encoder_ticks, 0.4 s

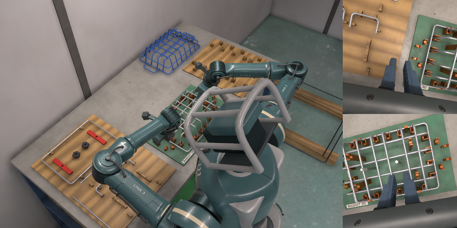R joints 80 93 -78 127 -101 75 -141, 385 -391 171, 35 -1 -94, -5 -100 -1, 14. L joints 102 1 -99 101 -100 82 -81, 401 -86 171, 35 -2 -94, -5 -100 0, 14. Torso joints 381. Base. Camera -127 524 1290, 38 -52 -77, -82 -57 -3
2959,3108,1157,3495,900,2897,440,14,3206,2056,926,3199,907,2983,1126,14,381,0,0,2048

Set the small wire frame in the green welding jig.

2957,3068,1162,3491,884,2911,474,21,3205,2085,921,3206,900,2974,1106,21,381,0,0,2048
